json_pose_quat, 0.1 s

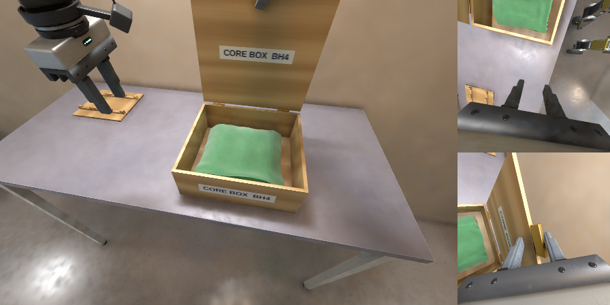R 648 -74 422, 72 13 -68, 69 -13 71, 42. L 437 227 292, 10 -2 -99, -98 19 -10, 39. Base. Head 0 49. Camera 118 0 498, 66 0 -75, 0 -100 0
{"right": {"position": [0.648, -0.074, 0.422], "rotation": [0.216, 0.673, 0.622, 0.337], "gripper": 0.042}, "left": {"position": [0.437, 0.227, 0.292], "rotation": [0.033, -0.637, 0.769, -0.039], "gripper": 0.039}, "base": [0.000, 0.000, 0.000], "head": [-0.002, 0.850]}

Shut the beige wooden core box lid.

{"right": {"position": [0.630, -0.070, 0.427], "rotation": [0.215, 0.673, 0.623, 0.337]}, "left": {"rotation": [0.033, -0.637, 0.770, -0.039]}}
